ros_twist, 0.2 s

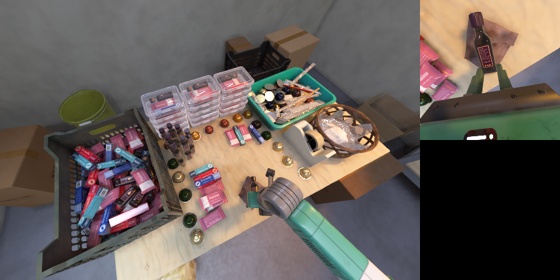R 254 -206 47, 4 -1 -100, -36 -93 0, 29. Base. Camera 261 -21 657, 45 -15 -88, -33 -94 0

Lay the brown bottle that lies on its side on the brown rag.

twist: {linear: {x: 0.001, y: 0.001, z: -0.074}, angular: {x: 0.00, y: 0.00, z: -0.04}}
gripper: {position: 0.000}
cmd_vel: {linear: {x: 0.000, y: 0.000}, angular: {z: 0.00}}
